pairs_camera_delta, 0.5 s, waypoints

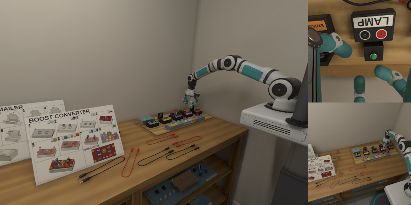R 334 9 1587, -2 91 42, -92 -18 35, 44, tips 0 -30 133, 113 -37 129, 18 24 133, -18 24 133, -112 -36 131. Base. Camera 570, 4 -96 -28

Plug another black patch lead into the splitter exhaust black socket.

position x=-50 y=+36 z=-113 rotation rx=-0.8 ry=-27.6 rz=-11.9 grip=-18 thumb thumb_x=+0 thumb_y=+11 thumb_z=-2 index index_x=+0 index_y=+0 index_z=+0 middle middle_x=-6 middle_y=-8 middle_z=-2 ring ring_x=+5 ring_y=-8 ring_z=+0 little little_x=-2 little_y=+0 little_z=-1 | base forward=+0 left=+0 turn_left=+0.0
